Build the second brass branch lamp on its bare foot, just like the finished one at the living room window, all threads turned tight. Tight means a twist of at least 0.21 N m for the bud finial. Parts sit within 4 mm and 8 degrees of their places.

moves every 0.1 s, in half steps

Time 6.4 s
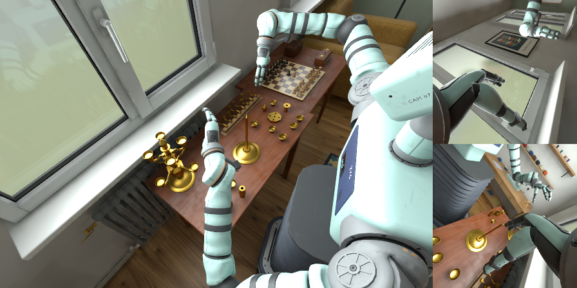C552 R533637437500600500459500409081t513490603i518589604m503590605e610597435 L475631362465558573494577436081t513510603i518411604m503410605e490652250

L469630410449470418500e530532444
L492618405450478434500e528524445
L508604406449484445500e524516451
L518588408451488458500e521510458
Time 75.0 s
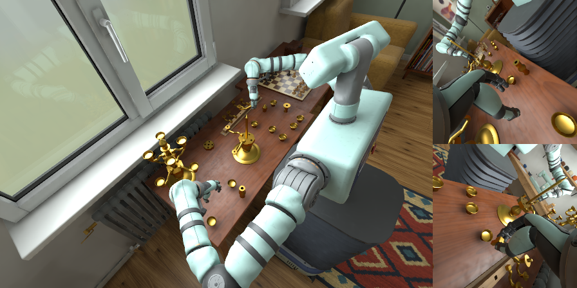C552 R530698461499600501491501400007t513528604i520548606m506548605e604649476 L473699335501600500435500424048t512491604i520430605m506431605e489645254

R546450427498424501500
R538450422497424499500e450470494
R530452415496426500500
R524454411496426500500
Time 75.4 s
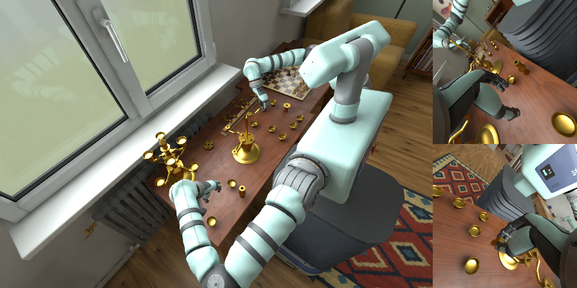C552 R538688444498600500546501411007t513528604i519548606m506548605e599642476 L473699335501600500435500424048t512491604i520430605m506431605e489645254

R515456407497424499500
R506460402497424499500
R499466402496426500500
R493470404495426498500
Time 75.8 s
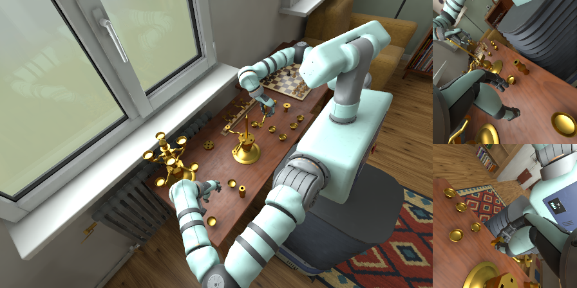C552 R539679423499600497587500450007t513528604i519548606m506548605e581634471 L473699335501600500435500424048t512491604i520430605m506431605e489645254

R486478408495426498500
R479486412496426500500
R471496423497428499500
R466508434497428499500
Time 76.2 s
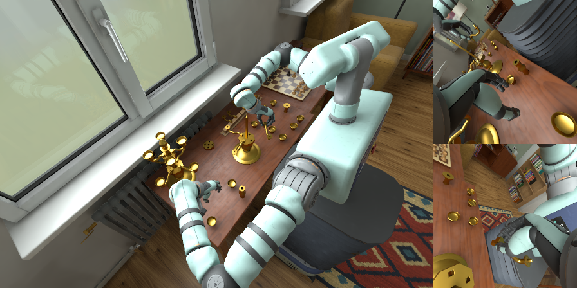C552 R533676404503600495600497504007t513528604i519548606m506548605e559624454 L473699335501600500435500424048t512491604i520430605m506431605e489645254

R462524452496428500500
R459536472496430500500
R461546495498438501500
R469548514498448501500
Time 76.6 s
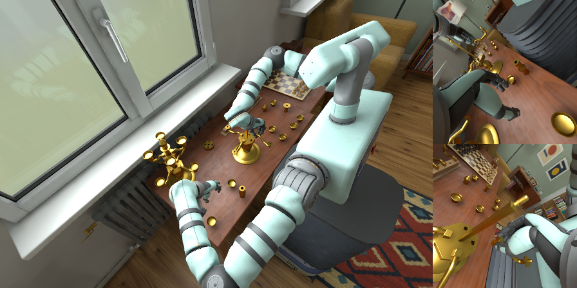C552 R524684398507600496584496554007t513528604i519548606m506548605e548617437 L473699335501600500435500424048t512491604i520430605m506431605e489645254

R479540520498464501500
R488526520499480503500
R497514513499490503500
hold
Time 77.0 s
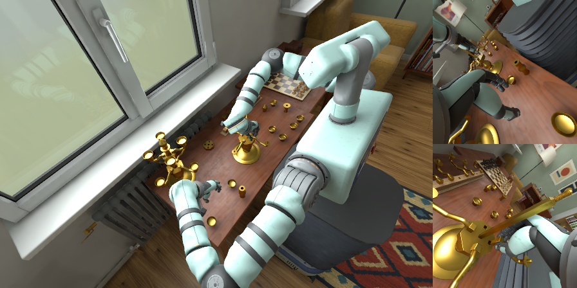C552 R520690401508600497572496569007t513528604i519548606m506548605e546617434 L473699335501600500435500424048t512491604i520430605m506431605e489645254

hold
hold
R504500500
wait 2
R505504502501492497500t503519493e492512488
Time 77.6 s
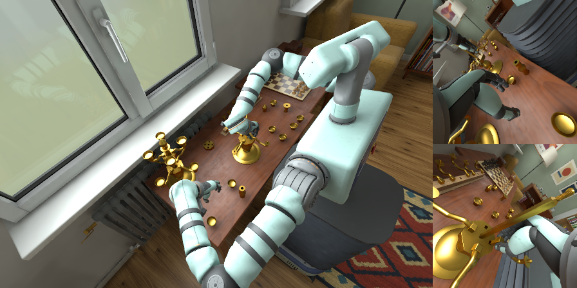C552 R520690401508600497572497570007t513528604i519548606m506548605e546617434 L473699335501600500435500424048t512491604i520430605m506431605e489645254

R505510504501486497500
R504516503502490499500
R504520500
R504520500
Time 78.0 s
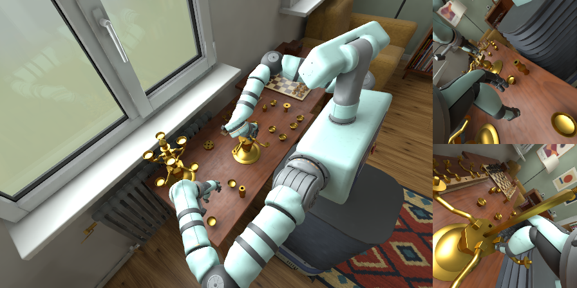C552 R520694402509600499567495574007t513528604i519547605m506547605e545620433 L473699335501600500435500424048t512491604i520430605m506431605e489645254

R504516500
R504510500
hold
hold
hold
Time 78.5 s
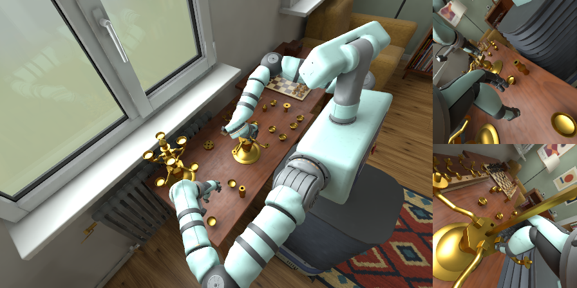C552 R520696402509600498567495574007t513528604i519547605m506547605e545621433 L473699335500600500435500424048t512491604i520430605m506431605e489645254

hold
Rt501510497i499494498m499495498
Rt501500500i500499500m500499500
Rt500499500i500501500m500501500
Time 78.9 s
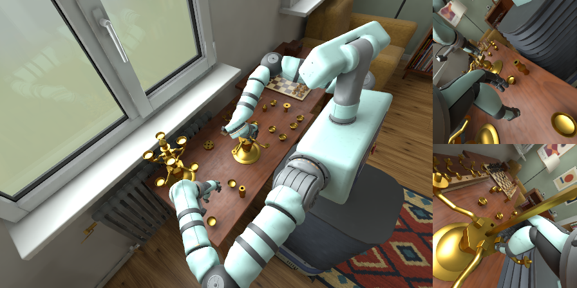C552 R520695402509600498567495574009t513527604i520548606m506548606e545621433 L473699335501600500435500424048t512491604i520430605m506431605e489645254

Rt500498500i500502500m500501499
Rt500498500i500502500m500502499
Rt500496500i500503500m500502500
Rt500490501i500511500m500510500
Rt500489500i500512499m500508500
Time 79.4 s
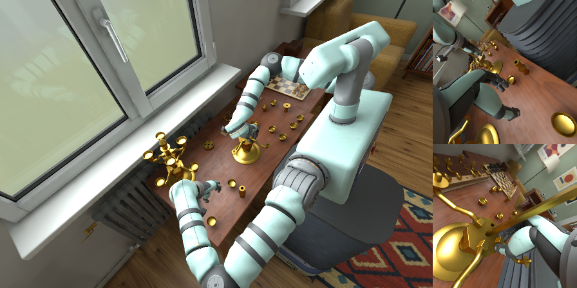C552 R520696402509600498567495574014t513526604i520552605m506553605e545621433 L473699335501600500435500424048t512491604i520430605m506431605e489645254

Rt500488501i500511499
Rt500489501i500503500
R504494498i500499500
R504478498t501492501m499500500
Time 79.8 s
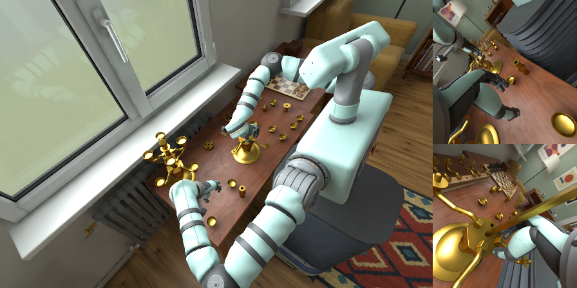C552 R520695402509600498567495574031t512516604i520561605m506559605e545620433 L473699335501600500435500424048t512491604i520430605m506431605e489645254

R504468500t501500500i500498500
R506468499t500505500
R506478499t500506500
R504490500
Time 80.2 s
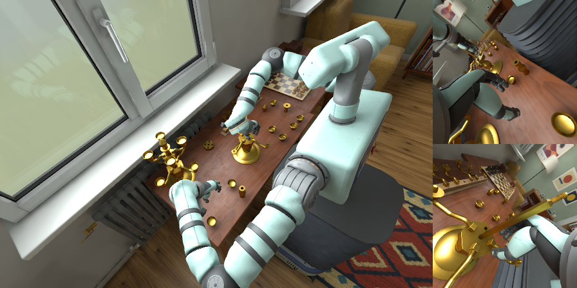C552 R520689402509600498567495574029t513517605i520559605m505559605e546616433 L473699335501600500435500424048t512491604i520430605m506431605e489645254

hold
Rt500501500
hold
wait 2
R519484493500512500500
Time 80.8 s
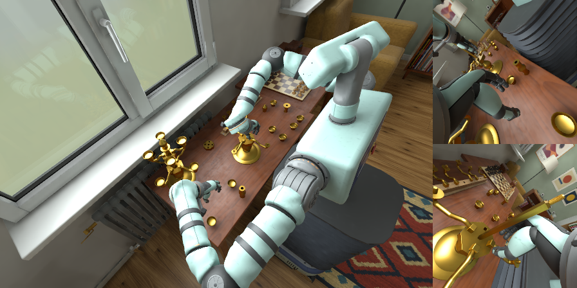C552 R520689402509600498567495574027t513519605i520559605m505559605e546615433 L473699335501600500435500424048t512491604i520430605m506431605e489645254

R533466485501528502500
R546454485501548502500
R555448489501566502500
R555458503501574502500
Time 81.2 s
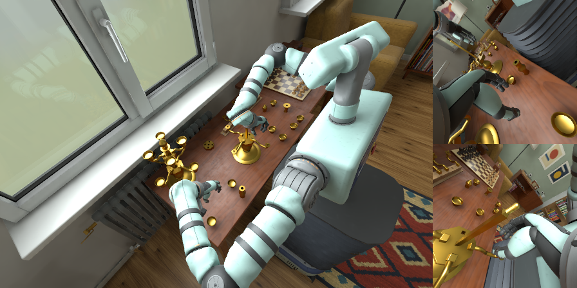C552 R528679399506600497588496547027t513519605i520559605m505559605e550616441 L473699335501600500435500424048t512491604i520430605m506431605e489645254

R549474517500576500500
R541488531500576500500e548562572
R533500542502576499500
R527510552502578499500
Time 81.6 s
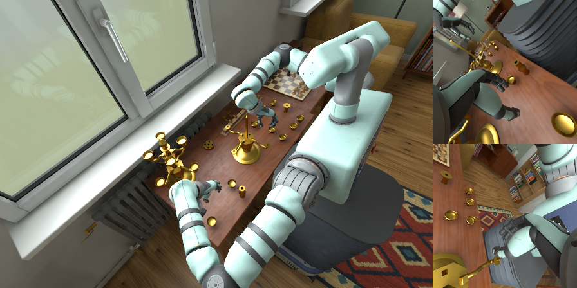C552 R536675405502600495600498491027t513519605i520559605m505559605e563628458 L473699335501600500435500424048t512491604i520430605m506431605e489645254

R521518559502576499500
R515526569504576498500
R509532574504576498500
R502536578502574499500
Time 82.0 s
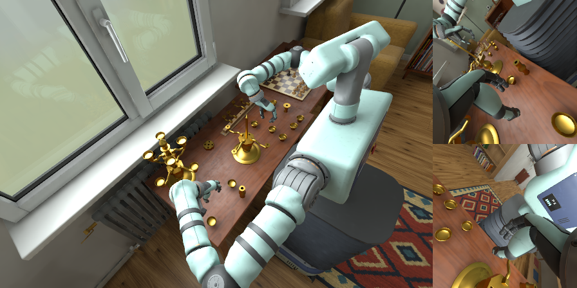C552 R539681420500600497578498437027t513519605i520559605m505559605e582640471 L473699335501600500435500424048t512491604i520430605m506431605e489645254

R497540582502574499500
R492544585504574500500
R487548588504574500500
R482548592504576498500e537542501
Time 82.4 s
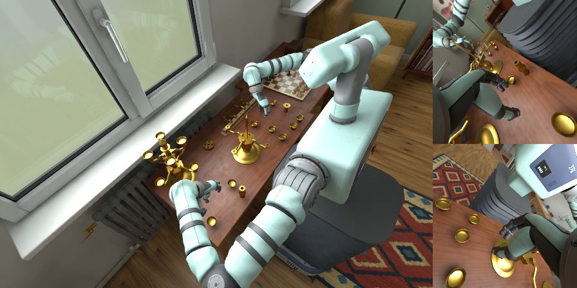C552 R536690439500600499531499405027t513519605i520559605m505559605e599647475 L473699335501600500435500424048t512491604i520430605m506431605e489645254

R477550595504576498500
R471552596502574499500
R464550597502574499500
R459550595502574499500
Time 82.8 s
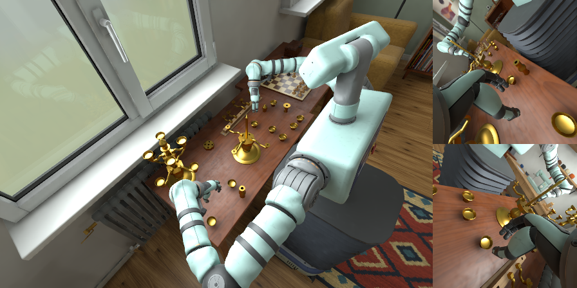C552 R530701461502600499475500403027t513519605i520559605m505559605e606655475 L473699335500600500435500424048t512491604i520430605m506431605e489645254

R456548590502572499500
R459540577504562500500
R462532562503550501500
R470520542503536501500
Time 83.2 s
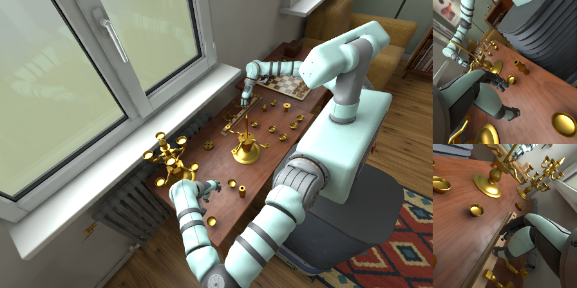C552 R521710479504600497433501426027t513519605i520559605m505559605e603660473 L473699335500600500435500424048t512491604i520430605m506431605e489645254

R479512524503524501500
R489504510
R498500501
R501500497501500502500
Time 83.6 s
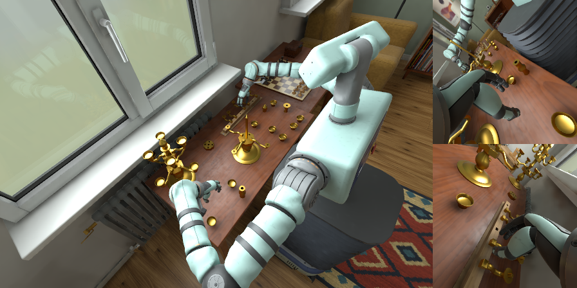C552 R517712483504600498425502433027t513519605i520559605m505559605e600661472 L473699335501600500435500424048t512491604i520430605m506431605e489645254

R503500496
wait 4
R503498496
hold
hold
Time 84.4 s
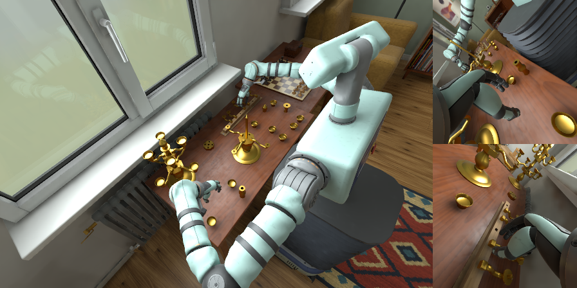C552 R517712482504600498425501434027t513519605i520559605m505559605e600661472 L473699335501600500435500424048t512491604i520430605m506431605e489645254

hold
R504516495t500502500
R504530494t500507499i500498500m500497500
R502532495t500502500i501500500m500499500
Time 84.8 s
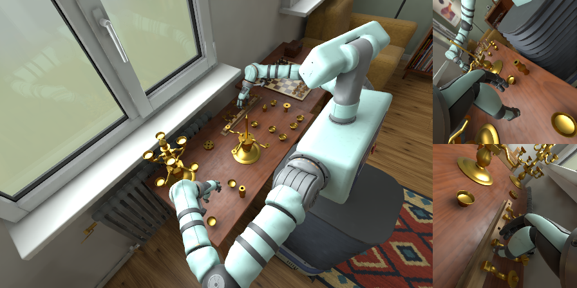C552 R517716482503600498425501433022t513523604i520558605m505557605e600663471 L473699335501600500435500424048t512491604i520430605m506431605e489645254

R505528497t499499500i501500500
R505516497m500501500
hold
Rt500499500
hold
Rt500503500i500498500m500498500
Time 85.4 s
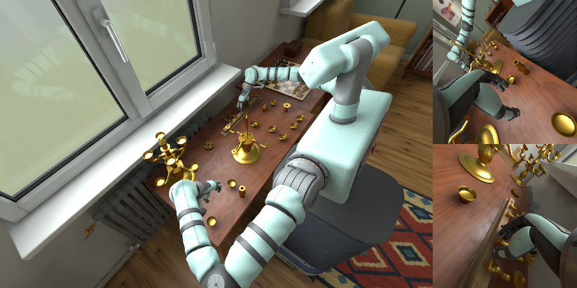C552 R517719482503600498425501434024t513521604i520558605m505557605e599665470 L473699335501600500435500424048t512491604i520430605m506431605e489645254

Rt500505500i500496500m500496500
hold
Rt500504500i500496500m500496500
Rt500504500i500496500m500496500
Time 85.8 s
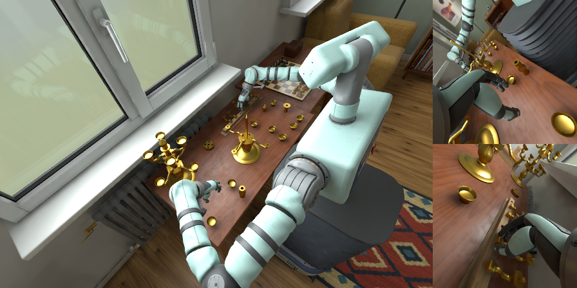C552 R517719482504600498425501434015t513525605i521554605m505553605e599665470 L473699335501600500435500424048t512491604i520430605m506431605e489645254

Rt500504500i500496500m500496500
Rt500505500i499496500m500496500
Rt500500499i499496500m500496500
Rt500500499i500496500m500501500
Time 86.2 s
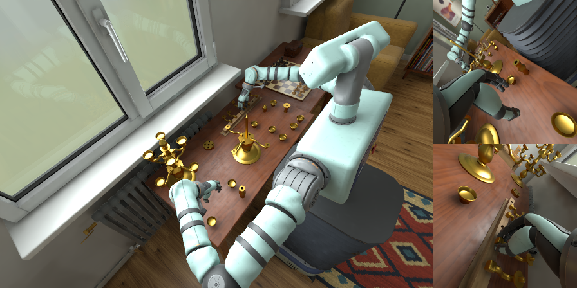C552 R517719482504600498425501433011t513526605i520549605m505549605e599664470 L473699335501600500435500424048t512491604i520430605m506431605e489645254

Ri500495500m500501500
Ri500498500m501500500
Rt501509498i499498499m500495499
Rt502518495i498494497m500492497
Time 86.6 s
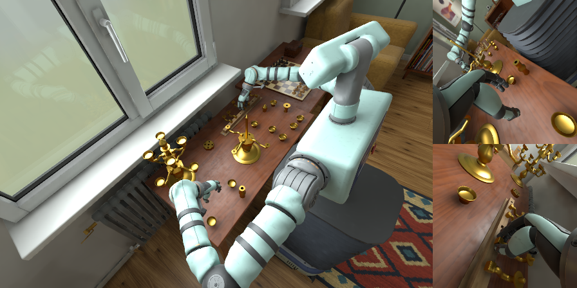C552 R517719481503600498425501434009t513527604i520548605m506548605e599665470 L473699335501600500435500424048t512491604i520430605m506431605e489645254

Rt502522492i498491496m499490495
hold
Rt503521492i498489496m499490495
R504498498
R504488498
R504474498
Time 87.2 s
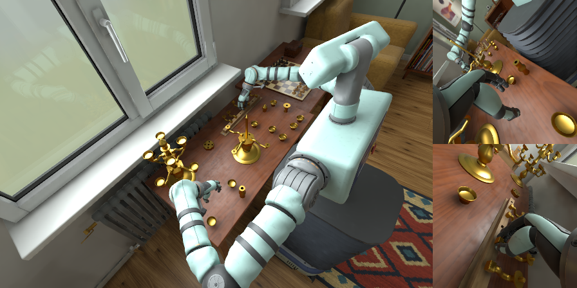C552 R517718482504600498425501433007t512528604i520547605m506548605e599664471 L473699335501600500435500424048t512491604i520430605m506431605e489645254

R504468498
R506472499
R506484499
R504492498501500502500
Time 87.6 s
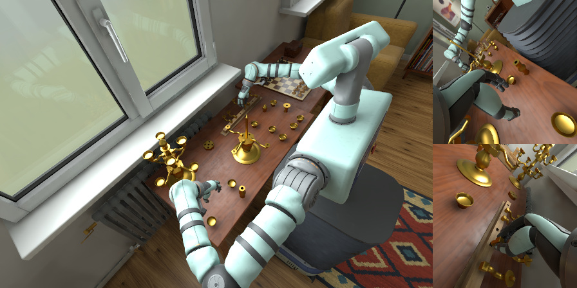C552 R517713482504600498425501434007t512528604i519547605m506548605e600662472 L473699335501600500435500424048t512491604i520430605m506431605e489645254

hold
hold
R513486482500486500500
R525470465501468502500
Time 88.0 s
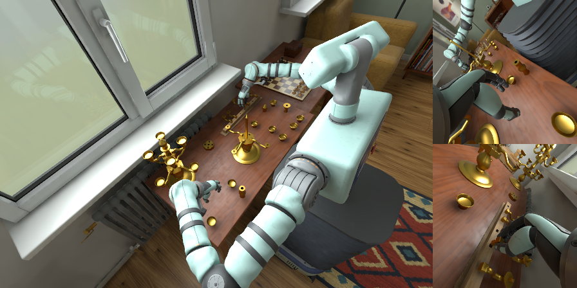C552 R517712480503600499428501430007t512528604i519547605m506548605e601661472 L473699335501600500435500424048t512491604i520430605m506431605e489645254

R532456448501450502500
R535446437501434502500
R535444432499426503500
R533446433498422501500
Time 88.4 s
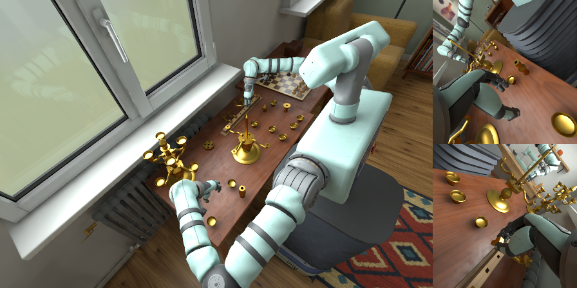C552 R524701468501600501466502406007t512528604i519547605m506548605e602654475 L473699335501600500435500424048t512491604i520430605m506431605e489645254

R530450435498422501500
R527452439498422501500
R526456442497422499500
R523460445497422499500
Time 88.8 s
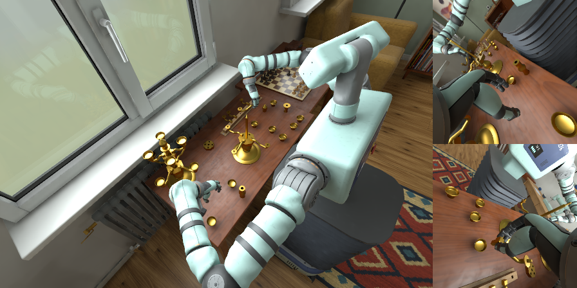C552 R529691455500600501524501403007t512528604i519547605m506548605e595644475 L473699335501600500435500424048t512491604i520430605m506431605e489645254

R518462448498422501500
R516464449498422501500
R515468450497422499500
R512472453497424499500
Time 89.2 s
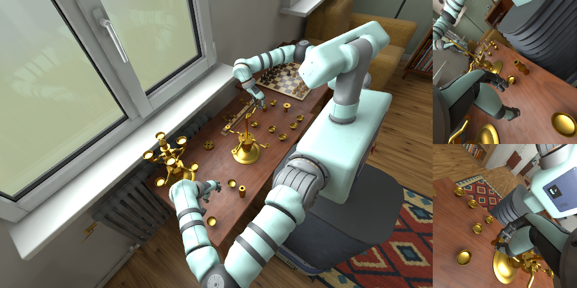C552 R532684444499600500574501432007t513528604i519547605m506548605e586633473 L473699335501600500435500424048t512491604i520430605m506431605e489645254

R509474457497424499500
R508476458497422499500
R508480458497422499500
R505482461498424501500
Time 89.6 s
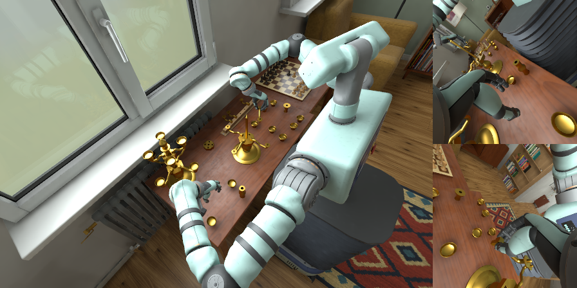C552 R533679435500600498599500485007t513528604i519547605m506548605e575621467 L473699335501600500435500424048t512491604i520430605m506431605e489645254

R501484463498426501500e448458455
R501488463497424499500
R500492466499424498500
R497494468499426498500
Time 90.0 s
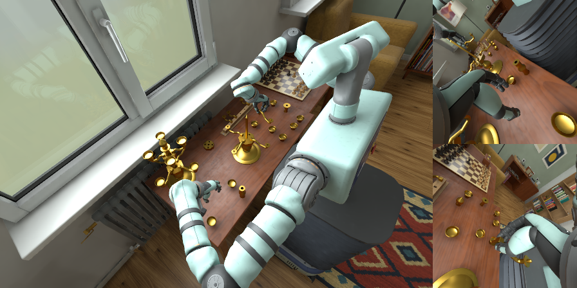C552 R532676427502600498591499542007t513528604i519547605m506548605e567611458 L473699335501600500435500424048t512491604i520430605m506431605e489645254

R495496469499426498500
R494498471499424498500
R493502472499424498500
R491506473499424498500e480484470
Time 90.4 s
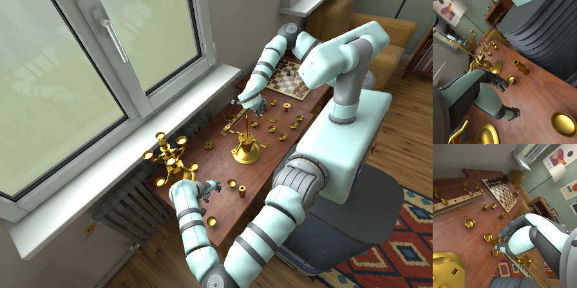C552 R530676421505600499553498585007t513528604i519547605m506548605e562603450 L473699335501600500435500424048t512491604i520430605m506431605e489645254

R490510476499424498500e483492475
R488514477499426498500e485496480
R485518479499426498500
R483522480499424498500
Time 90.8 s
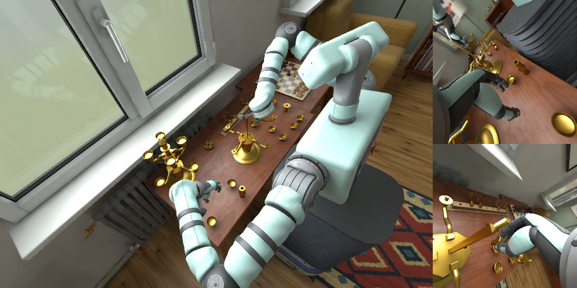C552 R526679416506600502498498600007t513528604i519547605m506548605e560600445 L473699335501600500435500424048t512491604i520430605m506431605e489645254

R480528483500424500500
R478532484500428500500
R480532488500436500500
R482532491500444500500
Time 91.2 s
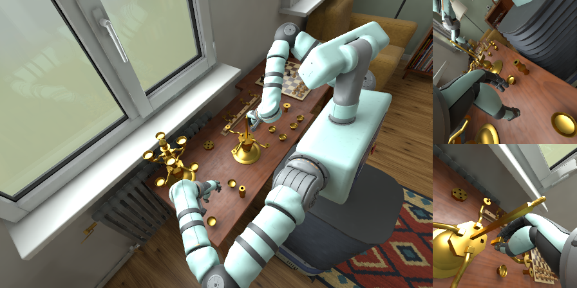C552 R521686413505600506446497584007t513528604i519547605m506548605e559601445 L473699335501600500435500424048t512491604i520430605m506431605e489645254

R488526495500458500500
R492518497498474501500e499526516
R497508499498488501500e500524513
hold
